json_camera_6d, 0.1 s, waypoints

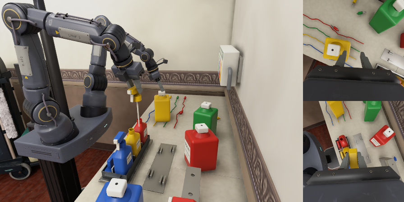R -61 -47 745, 27 69 67, 85 15 -50, 23. L 65 -80 1168, 41 84 35, 8 35 -93, 43. Base. Camera 593, -4 -93 -35
{"right": {"position": [-0.061, -0.047, 0.745], "rotation": [0.441, -0.710, 0.549, 0.855, 0.145, -0.498], "gripper": 0.023}, "left": {"position": [0.065, -0.080, 1.168], "rotation": [0.910, -0.408, -0.080, 0.076, 0.351, -0.933], "gripper": 0.043}, "base": [0.000, 0.000, 0.000]}

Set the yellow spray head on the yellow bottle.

{"right": {"position": [-0.091, -0.056, 0.778], "rotation": [0.380, -0.720, 0.581, 0.893, 0.121, -0.434], "gripper": 0.000}, "left": {"position": [0.064, -0.080, 1.168], "rotation": [0.909, -0.408, -0.080, 0.076, 0.352, -0.933], "gripper": 0.043}, "base": [0.000, 0.000, 0.001]}
